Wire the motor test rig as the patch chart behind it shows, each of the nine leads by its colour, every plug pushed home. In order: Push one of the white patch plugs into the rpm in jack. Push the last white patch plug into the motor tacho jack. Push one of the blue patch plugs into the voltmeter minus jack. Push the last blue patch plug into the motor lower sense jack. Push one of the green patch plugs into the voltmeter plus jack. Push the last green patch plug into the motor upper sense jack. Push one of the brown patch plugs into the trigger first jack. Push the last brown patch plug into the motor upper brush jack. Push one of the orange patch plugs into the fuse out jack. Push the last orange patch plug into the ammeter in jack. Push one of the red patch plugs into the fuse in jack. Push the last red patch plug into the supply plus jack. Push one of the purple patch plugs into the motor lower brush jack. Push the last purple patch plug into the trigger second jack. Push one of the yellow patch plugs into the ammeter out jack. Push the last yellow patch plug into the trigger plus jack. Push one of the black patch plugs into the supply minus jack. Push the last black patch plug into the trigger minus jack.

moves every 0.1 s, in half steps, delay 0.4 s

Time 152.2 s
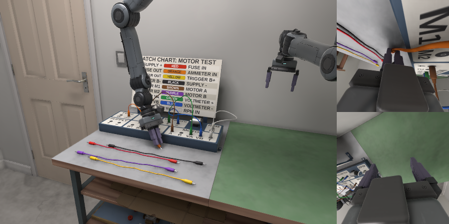C520 R626559497498600502586502449094e622518407 L489617471534585459577500563011e454483503

L450430540534530520500
L449448546537532520500
L450462550539532517500
L452476556542532514500
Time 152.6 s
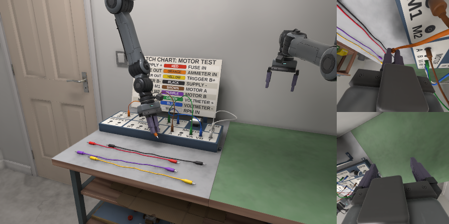C520 R626559497498600502586502449094e622518407 L484602474523591466583500555011e447469507

L455486561541532513500
L463494566541532510500
L468500569545532507500
L475508572545532505500
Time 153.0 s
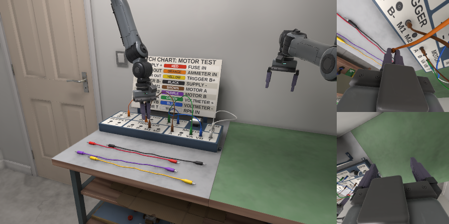C520 R626559497498600502586502449094e622518407 L473591485504599490594500533011e443454511

L481514577543532501500
L490522583543532499500
L498530587544532496500
L507536586538528495500e518568480
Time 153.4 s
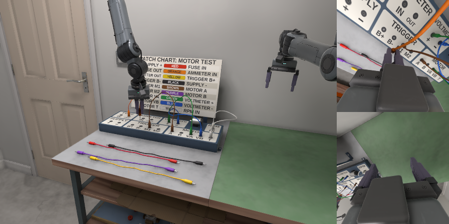C520 R626559497498600502586502449094e622518407 L465590500498597522600500509011e441452509

L514538581528522495500
L515532563515512497500
L510522537
L504512519
